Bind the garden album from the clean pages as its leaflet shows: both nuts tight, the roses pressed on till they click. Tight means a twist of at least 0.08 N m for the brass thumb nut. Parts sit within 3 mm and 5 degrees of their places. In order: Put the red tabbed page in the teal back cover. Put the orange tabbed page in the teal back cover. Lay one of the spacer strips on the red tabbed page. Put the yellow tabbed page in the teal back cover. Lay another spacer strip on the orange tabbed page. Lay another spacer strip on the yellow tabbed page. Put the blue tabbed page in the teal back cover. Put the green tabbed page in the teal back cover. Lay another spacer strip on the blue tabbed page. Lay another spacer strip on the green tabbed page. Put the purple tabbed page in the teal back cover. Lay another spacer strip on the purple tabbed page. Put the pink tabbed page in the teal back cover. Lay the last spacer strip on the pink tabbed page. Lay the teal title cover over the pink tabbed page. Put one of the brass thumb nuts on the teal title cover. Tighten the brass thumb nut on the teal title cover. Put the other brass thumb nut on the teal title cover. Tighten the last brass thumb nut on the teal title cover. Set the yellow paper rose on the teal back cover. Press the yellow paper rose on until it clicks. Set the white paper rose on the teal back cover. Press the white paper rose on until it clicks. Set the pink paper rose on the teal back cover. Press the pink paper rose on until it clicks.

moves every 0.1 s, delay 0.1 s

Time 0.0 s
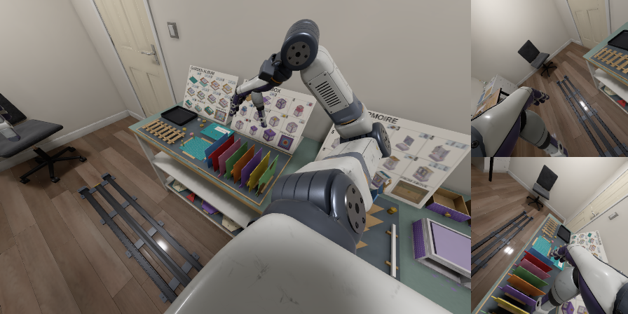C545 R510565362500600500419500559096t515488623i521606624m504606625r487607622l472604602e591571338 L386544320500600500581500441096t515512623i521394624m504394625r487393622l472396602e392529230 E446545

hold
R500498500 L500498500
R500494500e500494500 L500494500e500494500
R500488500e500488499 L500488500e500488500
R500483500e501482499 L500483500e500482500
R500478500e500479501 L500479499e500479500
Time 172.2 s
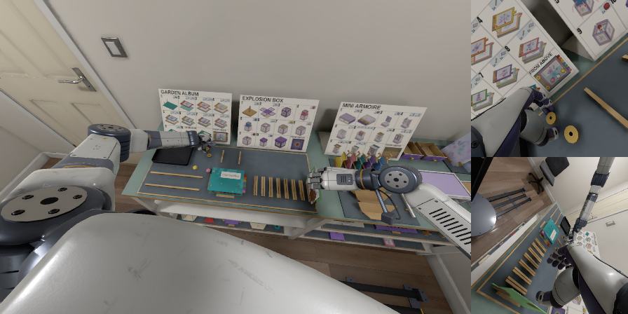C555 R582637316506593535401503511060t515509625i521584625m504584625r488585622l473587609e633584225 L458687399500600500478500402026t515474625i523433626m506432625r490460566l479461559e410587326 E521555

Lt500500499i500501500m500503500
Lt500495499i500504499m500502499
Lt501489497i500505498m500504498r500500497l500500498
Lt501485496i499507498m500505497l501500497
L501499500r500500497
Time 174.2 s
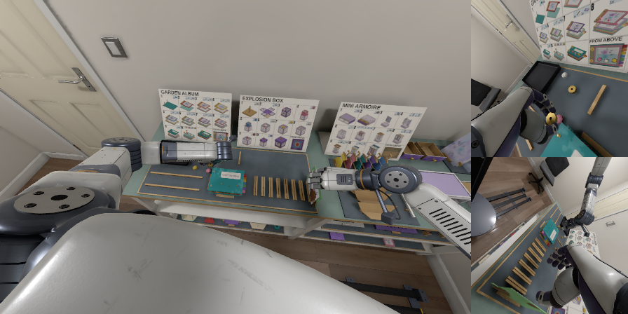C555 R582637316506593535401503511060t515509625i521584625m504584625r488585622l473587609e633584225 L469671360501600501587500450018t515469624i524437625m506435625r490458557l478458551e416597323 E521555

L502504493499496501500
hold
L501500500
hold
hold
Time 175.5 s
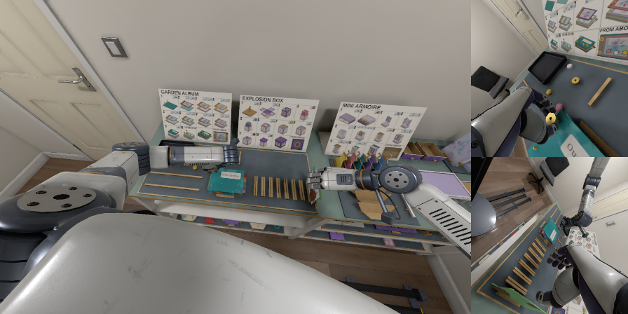C555 R582637316506593535401503511060t515509625i521584625m504584625r488585622l473587609e633584225 L473673356500600500591500459018t515469624i523437626m506435625r490458556l478458551e421601322 E521555

L501504500
L500505499
L500505500
L500504500
hold
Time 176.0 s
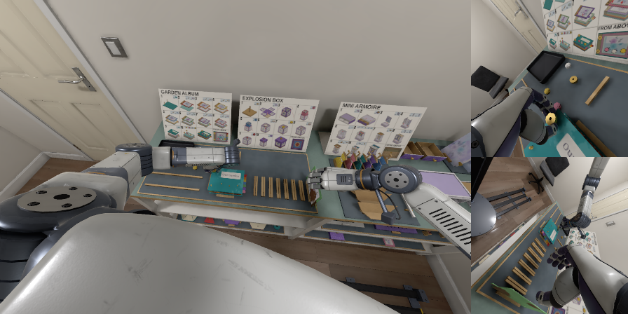C555 R582637316506593535401503511060t515509625i521584625m504584625r488585622l473587609e633584225 L473675357500600500591500459018t514469624i523438625m506435625r490457556l478458551e422602322 E521555

L500500499500501499500
L499500498500506499500
L498500498500525500500
L499500499500545500500e471480501
L499500500500556500500
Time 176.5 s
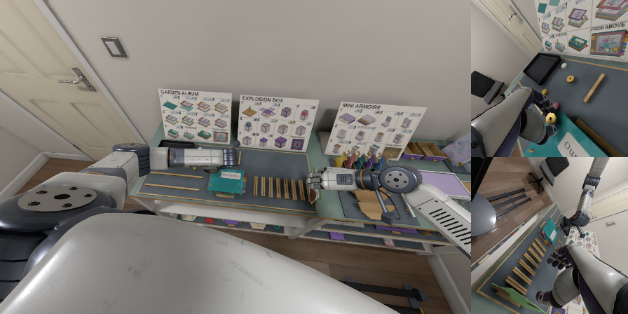C555 R582637316506593535401502511060t515509625i521584625m504584625r488585622l473587609e633584224 L473676356500600500584500446018t515470624i523438625m506435625r490457556l478458551e419600322 E521555

L499500500500558500500
L499500500500558500500e463469495
L499500500500558500500
L499500500500559500500
L499500500500559500500e476469496
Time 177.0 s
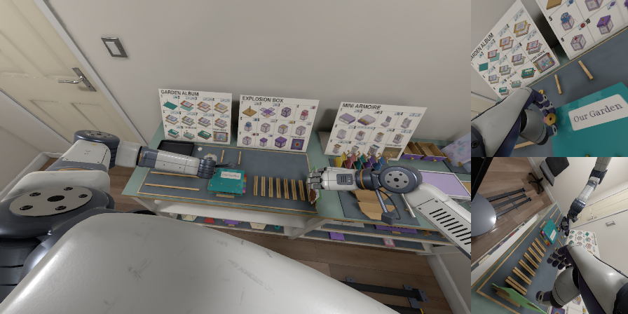C555 R582637316506593535401502511060t515509625i521584625m504584625r488585622l473587609e633584225 L473676356500600500500500400018t515470624i523438625m506436625r490457556l478458551e401586320 E521555

L499500501500557499500
L500501500499555499500
L500501500500549499500
L501500501500542499500
L501500502500538499500
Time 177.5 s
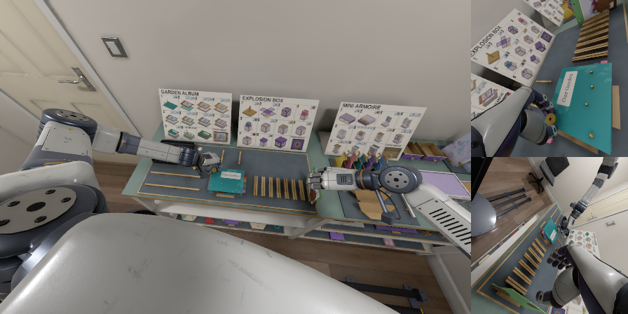C555 R582637316506593535401503511060t515509625i521584625m504584625r488585622l473587609e633584225 L473676356500600500417500444018t514470624i523439625m506436625r490457556l478458551e397570324 E521555

L500499503500527500500t503486497m500504499
hold
L500500501
L500500501500500500500
Lt500485496
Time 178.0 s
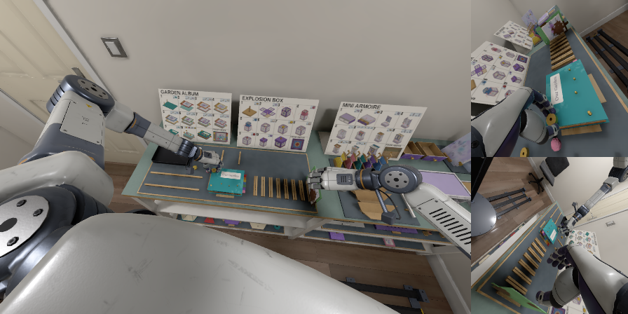C555 R582637316506593535401503511060t515509625i521584625m504584625r488585622l473587609e633584225 L472676356500600500402500479018t516471624i523439625m506437625r490457556l478458551e408559334 E521555

hold
Lt500486496
Lt500493498i500503499m500501499
L500500501500498500500t500501500i500499500m500499500
L501500501500488500500t500502500i500498500m500498500
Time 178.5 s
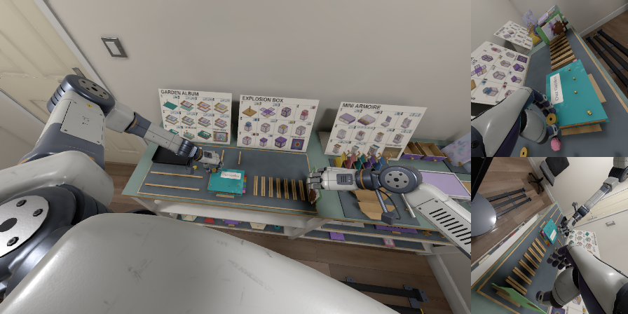C555 R582637316506593535401503511060t515509625i521584625m504584625r488585622l473587609e633584225 L473676356500600500402500479018t516471624i523438625m506436625r490457556l478458551e409559334 E521555

L501500500500472500500t500504500i500496500m500496500e466525474
L500500499500460500500t500504500i500493500m500495500r500501502l500501502e463535467
L498499501501453500500t500503500r500503504l501503503
L499499502501448500500t499501500r500502507l501502505
L499499502501444500500l500501503
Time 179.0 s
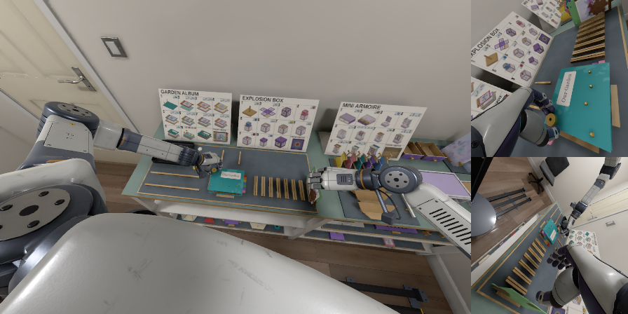C555 R582637316506593535401503511060t515509625i521584625m504584625r488585622l473587609e633584225 L473676356500600499425499434030t516477625i523431625m506431625r490459558l478460553e397571323 E521555

L501499501501442500500r500500504l500500502
L501500500501441500500l500500502e525531504
L501501499500442500500r500500502
L501501499500441500500r500500502l501500502
L501501499500441501500t500496500i500504500m500503500l501500502e540531507
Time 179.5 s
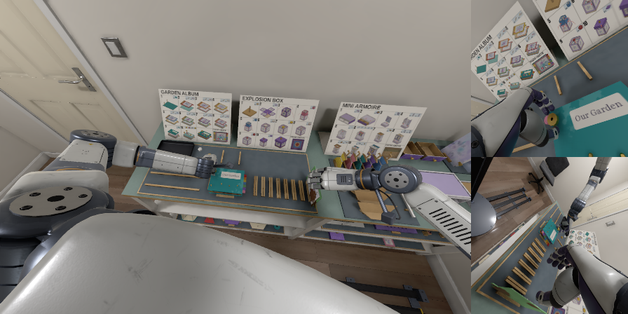C555 R582637316506593535401503511060t515509625i521584625m504584625r488585622l473587609e633584225 L472676357501600500517500401031t515477624i523430625m506430625r490460565l478461557e403588320 E521555

L501500499500441501500t500494500i500505500m500504500
L502500500500444501500i500505500m500504500
L501501499499461501500t500499500i500505500m500504500e527516501
Lt501499500i500501500m500499501
L500500500500499501500t501493498i500503499m500501499r500500499
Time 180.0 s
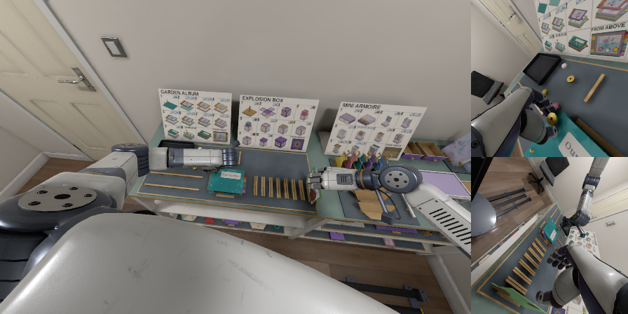C555 R582637316506593535401503511060t515509625i521584625m504584625r488585622l473587609e633584225 L472675356501600500590500456022t514472625i524435626m506435625r490460566l479461559e420601322 E521555

L500500499500504500500t502486496i499505498m500504498r500500497l500500498
L500500500500520500500l501500497
L500500501500541500500t500489497i499506498m500504499r500500497
L500499501500554500500r500500497l501499497e466474500
L500499500500558500500t501488497m500505499r500500497
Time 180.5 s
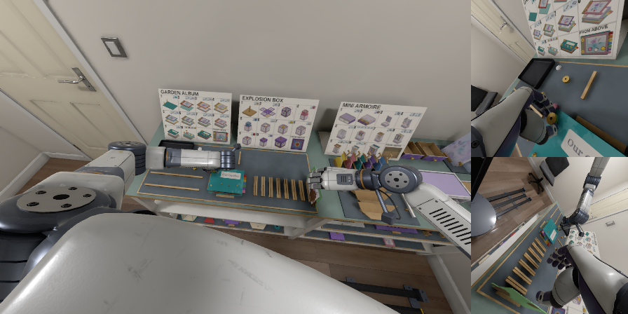C555 R582637316506593535401502511060t515509625i521584625m504584625r488585622l473587609e632584225 L472676356500600500575500434019t515470624i523436625m506436624r490460563l479461557e416598322 E521555

L500500500500559500500t502486496i499507498m500506498r500500497l500500498
L500500500500558499500t502484495i499508498r500499497l500500498e464469493
L500499500500557499500l500500498
L500499500500558499500r500499497l500499498
L501500500500557499500e485471501
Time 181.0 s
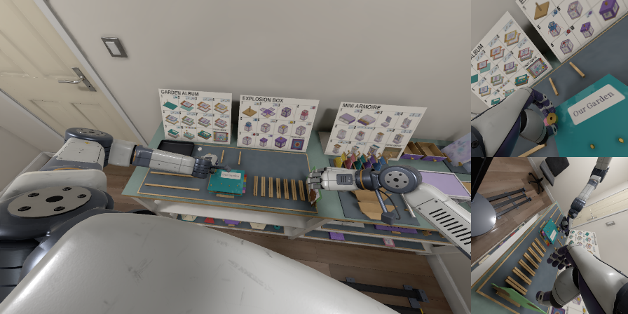C555 R582637316506593535401502511060t515509625i521584625m504584625r488585622l473587609e633584225 L473676356499600500482500402018t515470624i524437625m506436625r490459559l479460553e399583320 E521555

L501500500499555499500
L501500500499549499500r500499499l500499499
L502500500500541499500
L502500501500537499500
L501499501500530500500t501491498i499504499m500504499
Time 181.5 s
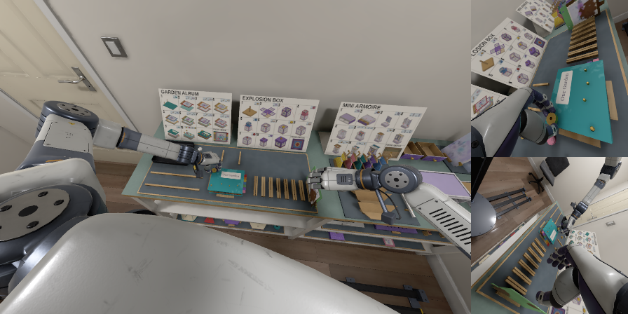C555 R582637316506593535401503511060t515509625i521584625m504584625r488585622l473587609e633584225 L473676356500600500411500454018t514470624i524437625m506436625r490458556l478459551e399567326 E521555

Lt500499500i500499500m500501500
L502500500499496500500t500501500i500498500m500498500
L502501499499476500500t500503500i500496500m500495500
L500501499500464500500i500495500m500495500e464533469
L498500499500456500500
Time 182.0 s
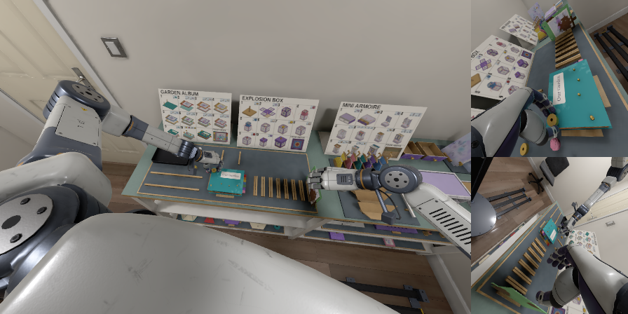C555 R582637316506593535401502511060t515509625i521584625m504584625r488585622l473587609e632584225 L473676356500600500406500465025t513475625i524435625m506435625r490458556l478458551e403563330 E521555

L500498502501451500500t500501499i500498500r500502502l500501501e482535474
L499499502501447500500t501501500i500499500m500499500r500501504l500501503
L501499502501444500500i500499500l500501503
L500500500501441500500r500500506l501501506
L500500500501442500500t500501500l500500504e529532505
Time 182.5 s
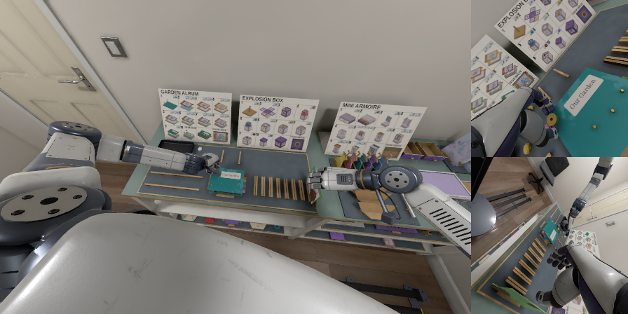C555 R582637316506593535401502511060t515509625i521584625m504584625r488585622l473587609e633584225 L473675356500600499468499405029t515475624i524431625m506431625r490459560l478460554e396581319 E521555

L500501499500442501500r500501505l500500503
L500501499500442501500r500500502l500500502e539530507
L501501499500441501500t500495500i500504500m500504500r500500502l501501502
L501500499500441501500t500495500e540527503
L501501498499453501500i500504500
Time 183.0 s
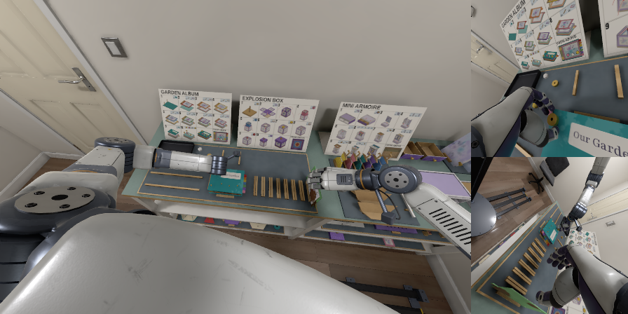C555 R582637316506593535401503511060t515509625i521584625m504584625r488585622l473587609e633584225 L473676357501600501565500424028t515475624i524431625m506432625r490460566l478460559e413597322 E521555

L500500499499475501500t500499500i500504500m500504500
L500500499499493501500i500499500m500499500
L500500499500501500500t501493498i500502499m500502499r500500499l500500499
L500501499500513500500t502486496i499504498m500504498r500500497l500500497
L500501500500534500500t502484496i499508498m500507498
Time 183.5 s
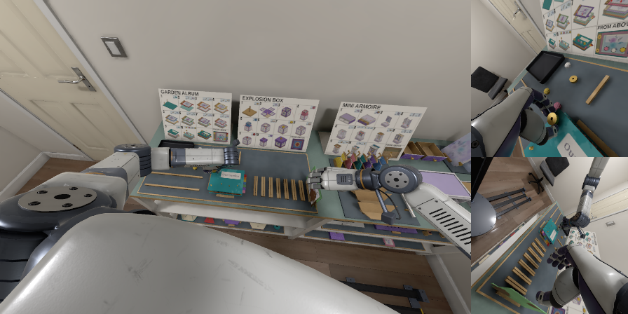C555 R582637316506593535401503511060t515509625i521584625m504584625r488585622l473587609e633584225 L473675356500600500590500457022t515472624i524435625m506435625r490460566l479461559e421602322 E521555

L500500501500550500500r500500497l501500497e468476501
L499499501500556500500t500486496r500500497
L499500501500557500500i499507498m500506498l501499498
L500500501500558500500r499500497l500500498e463469494
L500500501500558500500l500500498
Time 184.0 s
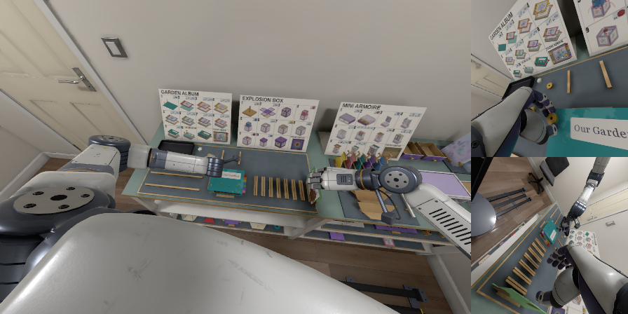C555 R582637316506593535401502511060t515509625i521584625m504584625r488585622l473587609e633584225 L473676356500600500531500405018t515470624i524437625m506437624r491460561l479461555e407591321 E521555

L500500501500559499500r500500497l500500498
L500500501500557499500e481469499
L501500500499555499500
L501500500499552499500r500499498l500499499
L502500500499545499500
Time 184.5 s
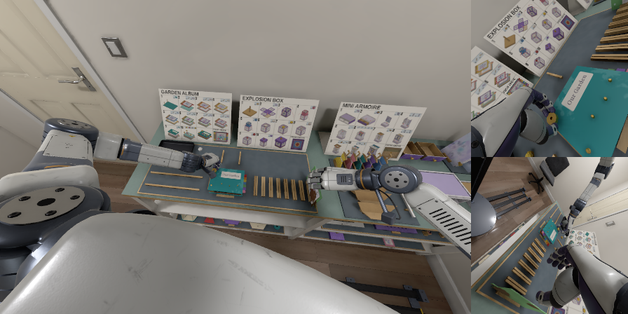C555 R582637316506593535401503511060t515509625i521584625m504584625r488585622l473587609e633584225 L473676356499600500435499424018t515470624i524437625m506436624r490460558l479460553e395575321 E521555

L502500500500539499500
L501499501500534499500r499499499l500499499
L501499501500522500500
hold
Lr500498499
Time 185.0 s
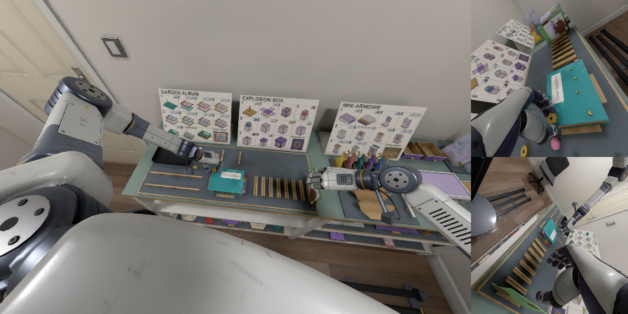C555 R582637316506593535401503511060t515509625i521584625m504584625r488585622l473587609e633584225 L472676356500600500402500479018t515470624i524437625m506437624r490459556l478459551e408559334 E521555

L501500500
hold
hold
L501500500500499500500t500491498i499503499m500503499
L501500500500495500500t500498500i500501500m500501500
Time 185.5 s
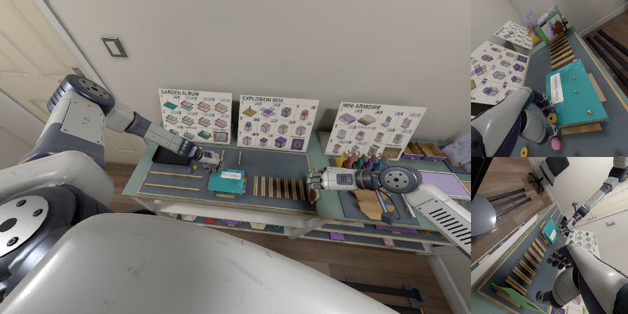C555 R582637316506593535401503511060t515509625i521584625m504584625r488585622l473587609e633584225 L473676356500600500402500479018t515470624i524437625m506437624r490457555l478458551e409559334 E521555

L502501500500482500500t500502500i500498500m500498500
L502501499499468500500t500503500i500496500m500496500e465531471
L500501499500459500500t501501499m500495500e464538465
L498499502501453500500m500497500
L498498502501450500500t500501500i500499500r500501502l500501501
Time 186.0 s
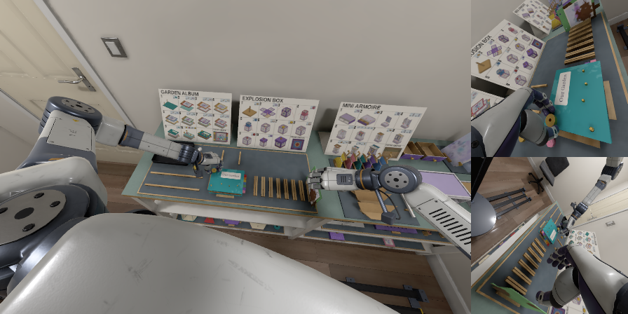C555 R582637316506593535401503511060t515509625i521584625m504584625r488585622l473587609e633584225 L473676355500600499417499444026t515474624i524433625m506433624r490457555l478458551e398569325 E521555

L499499502501446500500t500502500i500498500m500499500r500502504l500501504e503531489
L500500501501443500500m500498501r500503505l500501503
L501500501501442500500i500498501r500501506l501501505e526531505
L501500500501441500500
L500500500501441501500r500500504l500500503e538532507
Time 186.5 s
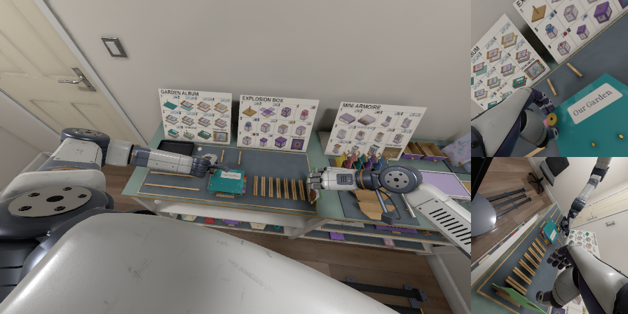C555 R582637316506593535401503511060t515509625i521584625m504584625r488585622l473587609e633584225 L473676356501600499498499400030t515476624i524431625m506430625r490460561l478460555e400586320 E521555

L499501499500441501500t500496501i500505500m501505500r500500503l500501503
L500500499500441501500i500506500e541528504
L501500499499444501500i500506500m500505500r500500501
L501500499499463501500t500495500i500504500m500504500
Lt500495499i500502499m500502499
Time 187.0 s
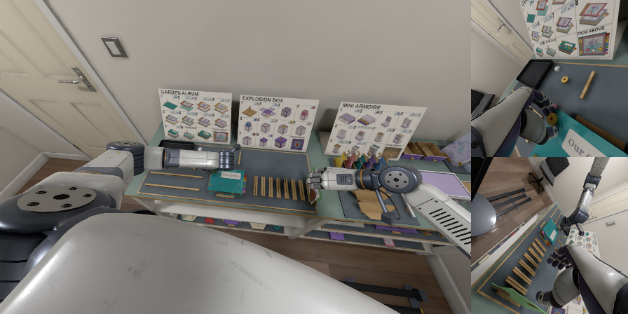C555 R582637316506593535401503511060t515509625i521584625m504584625r488585622l473587609e633584225 L473676356501600500584499446022t515473625i524436626m507435626r490460566l478461559e419600322 E521555

L500500499500499501500t501490497i499505498m500505498r500500498l501499498
L500500499500505501500t502484494i499508497m499508496r500500497
L500500500500522500500r500500497l501499497
L500500501500543500500t501485495i498509497m500509496r500500497e472480502
L499499501501555500500m500509497r500500497l500500498
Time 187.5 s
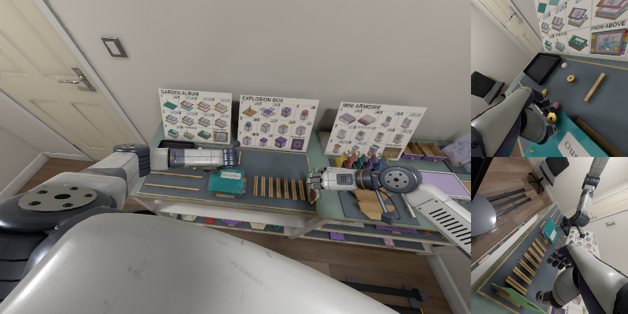C555 R582637316506593535401503511060t515509625i521584625m504584625r488585622l473587609e633584225 L473676356500600500585500447018t516469624i524437625m506436625r490460563l479460557e419601321 E521555

L499499500500558500500r500500497l500500498
L500499500500557500500t501484496i499508498m500508498r500500497l500500498e462469495
L500500500500558499500
L500500500500558499500m500507497r500499497l500499498
L500500500500557499500e476468496
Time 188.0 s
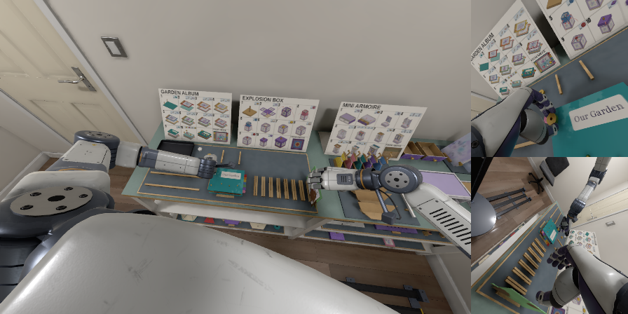C555 R582637316506593535401502511060t515509625i521584625m504584625r488585622l473587609e633584225 L473676356499600500500500400018t516470624i524438625m506437625r490460559l479460554e401586320 E521555

L500500500500556499500
L500500500499554500500t500484495r499499499l500499498
L501500500499548499500
L502500500500542499500
L502500501500537499500t502484495r500499499
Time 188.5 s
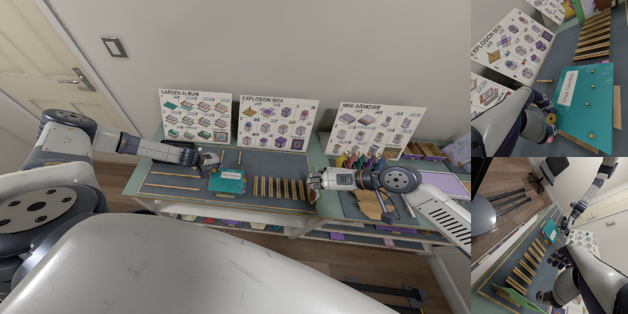C555 R582637316506593535401503511060t515509625i521584625m504584625r488585622l473587609e633584225 L473676356499600500418499443017t514470624i524438625m506436625r490458557l478458551e397571324 E521555

L500499502500528500500t501491498i500503499m500504499
Lt501499500i500499500m500499500r500501500
L501501501499493500500t500502500i500498500m500497500r500501501
L502501499499475500500t499503500i500496500m500495500e470525477
L500501499500463500500t499503499i500494500m500495500r500501502l500501501e462537466
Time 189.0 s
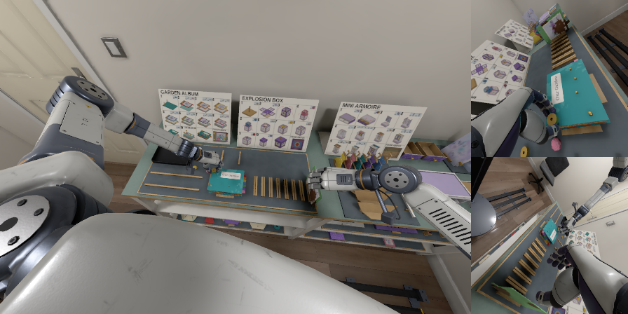C555 R582638316506593535401502511060t515509625i521584625m504584625r488585622l473587609e632584225 L472676356500600500403500474022t515473625i524437625m506436625r490459556l478458551e407560333 E521555

L499500500500456500500t501503499i500495500r500501504l500501503
L499498503501451500500t501502500i500497500l501502506e482537472
L499499502501447500500r500500506l500500504
L501499502502444500500l500500502e510530495
L501500500501442500500r500500504l500500502
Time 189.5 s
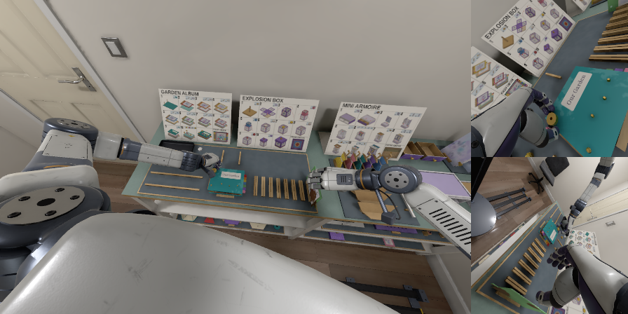C555 R582637316506593535401503511060t515509625i521584625m504584625r488585622l473587609e633584225 L473676356500600499449499414031t515477624i524431625m506431625r490460561l478460556e395578319 E521555

L501499501501441500500
L500500500500441501500e535532507
L500500499500441501500r500500501l501500501
L501500499500441501500t500495500i500504500m500504500l501501502e541528506
L501501499500442501500
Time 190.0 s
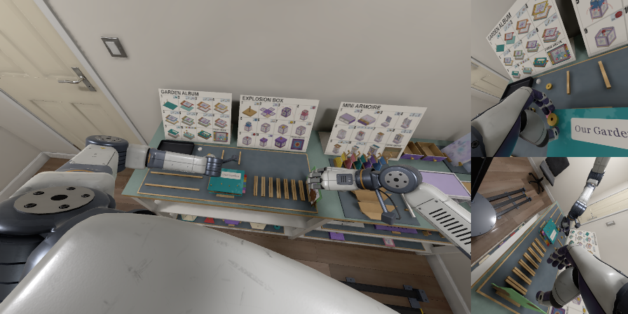C555 R582637316506593535401503511060t515509625i521584625m504584625r488585622l473587609e633584225 L473676356501600500548499412031t515477624i524431625m506431625r490460566l478460558e409594321 E521555

L501501499500453501500t500495500i500504500m500505500
L500501499500475501500t500496500i500504500m500505500
L500500500t500498500i499500500m500501500
L500500500500501500500t501492498i499503499m500503498r500500498l500500499
L500500500500513500500t502485495i499505498m500505497r500500497l500500497
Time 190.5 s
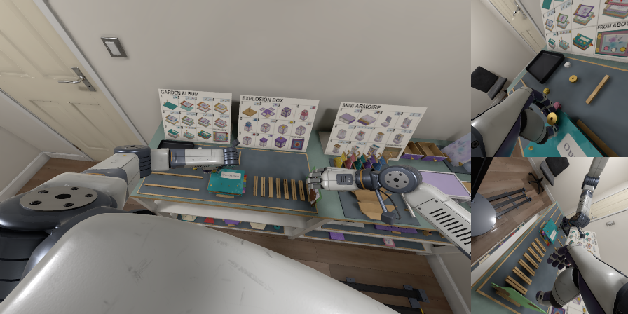C555 R582637316506593535401503511060t515509625i521584625m504584625r488585622l473587609e633584225 L473676356500600500591500458021t515472625i524436625m506436626r490460566l479461559e421602321 E521555

L500500500500533500500t502484495i499507498m500507497r500500497l501500497e480484503
L500499501500550500500t501484495i499508498m500508498r500500497l501499497
L500499501500556500500t501487496i499507498m499507498r500500497
L500499501500558500500t501485495i499507498m499508497r500500497l500500498e462470496
L500500501500559500500t501484495r500500497l500500498
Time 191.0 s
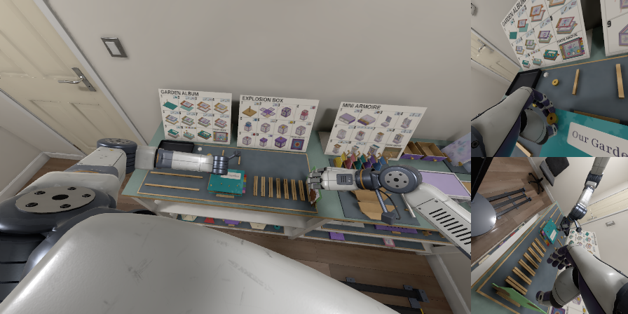C555 R582637316506593535401502511060t515509625i521584625m504584625r488585622l473587609e633584225 L473676356500600500550500413018t515470624i523437625m506436625r490460562l479460555e410595321 E521555

L500500500500558499500m500506497l500500498
L500499500500557499500m500506498r500499497l500499498e472468495
L500499500500557499500
L501500500500554499500
L501500500499551499500r500499499l500499499
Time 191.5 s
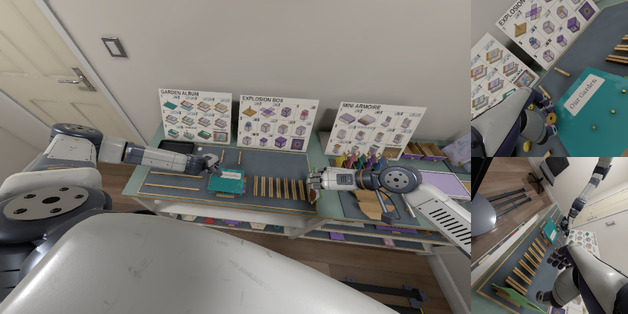C555 R582637316506593535401503511060t515509625i521584625m504584625r488585622l473587609e633584225 L473676356499600500452499412018t514470624i523437625m506436625r490459558l479460552e396579319 E521555

L502500500499544499500
L502500501500538499500
L501499501500535499500r499499499
L501499501500523500500
L501499501
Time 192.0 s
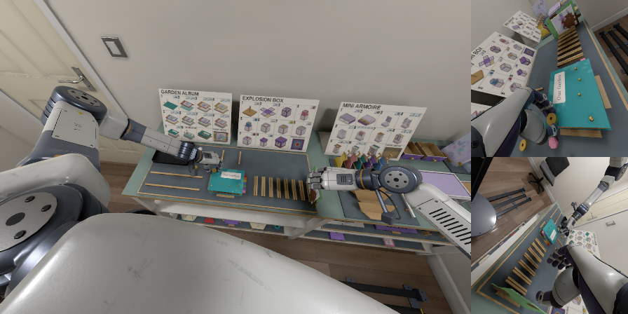C555 R582637316506593535401503511060t515509625i521584625m504584625r488585622l473587609e633584225 L473676356501600500404501472018t514470624i523437625m506437625r490458557l478459551e406562332 E521555

hold
L501499500500500500500
Lt501489497i500504499m500504498
Lt500496499i500502499m500502499
L501500500500497500500t500501500i500499500m500499500
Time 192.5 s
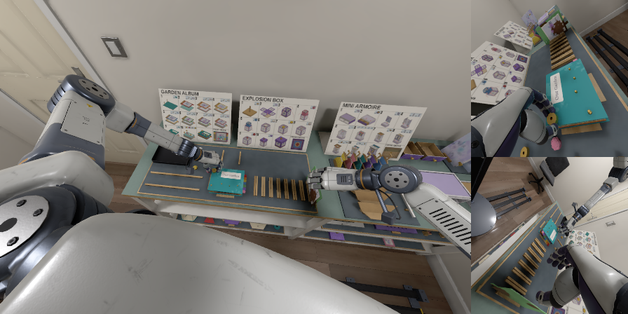C555 R582637316506593535401503511060t515509625i521584625m504584625r488585622l473587609e633584225 L473676356500600500402500479018t515470624i524437625m506437625r490458556l478459551e409559334 E521555

L502501500499484500500t500503500i500497500m500497500
L501501499499470500500t500503500i500495500m500495500e465530472
L499500499500461500500i500497500e463538465
L498499501501455500500
L499499502501451500500i500499500m500498500r500501502l500501502e486535475
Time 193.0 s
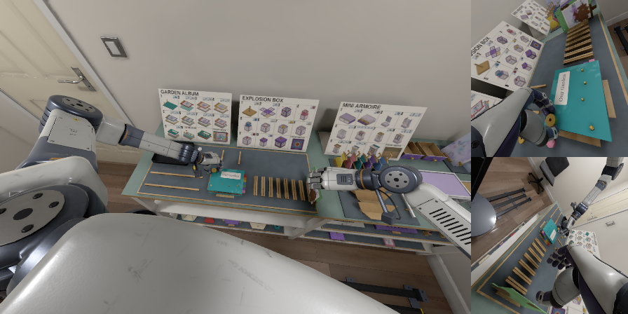C555 R582637316506593535401502511060t515509625i521584625m504584625r488585622l473587609e633584225 L473676356500600499415499447027t514475624i524433625m506432625r490458556l478459551e398569325 E521555

L499500501501447500500t501501500r500502506l500501503
L501499501501444500500i500498500l501503504e514530497
L500500500501442500500l501501505
L501500500501441501500m501500500r500500502e532532508
L500501499500441501500r500500502l500499503
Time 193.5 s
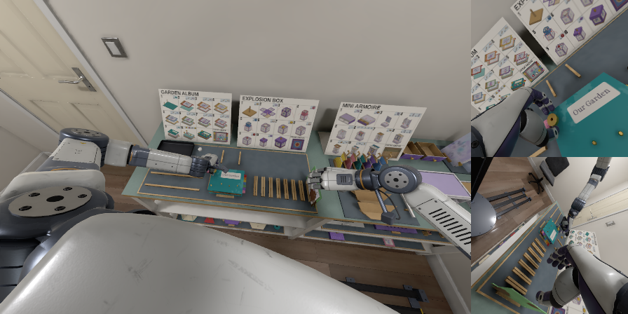C555 R582638316506593535401503511060t515509625i521584625m504584625r488585622l473587609e633584225 L473676357501600500493500400030t515476624i524431625m506430625r490460562l479461556e399586319 E521555

L501501499500441501500t500498500m500501500r500500504l500500502e540530507
L500501499500441501500t500496500i500508500m500504500r500500503
L501500499500442501500t500496500
L501501498499459501500t500496500i500503500m500504500
L501501499t500501500i500502500m500504500
